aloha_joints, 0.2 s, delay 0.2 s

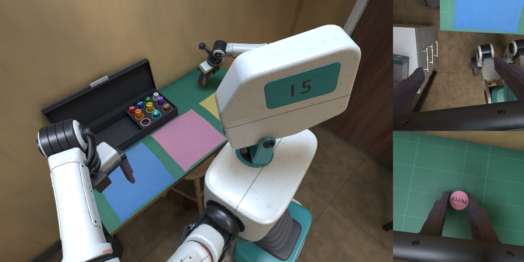R joints 116 68 -120 93 -96 64 37, 564 -448 812, 41 -8 -91, -19 -98 0, 34. L joints 6 136 26 105 -36 101 -151, 305 318 1067, 0 0 -100, 0 -100 0, 128. Torso joints 199. Base. Camera -20 366 1646, 38 -48 -79, -80 -60 -2
[0.100, 2.372, 0.449, 1.834, -0.633, 1.763, -2.628, 1.00, 2.030, 1.183, -2.091, 1.623, -1.667, 1.119, 0.648, 0.27, 0.199, 0.000, 0.000, 0.000]

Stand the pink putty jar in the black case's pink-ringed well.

[0.100, 2.371, 0.449, 1.834, -0.633, 1.763, -2.628, 1.00, 2.036, 1.183, -2.087, 1.622, -1.662, 1.127, 0.644, 0.21, 0.199, 0.000, 0.000, 0.000]
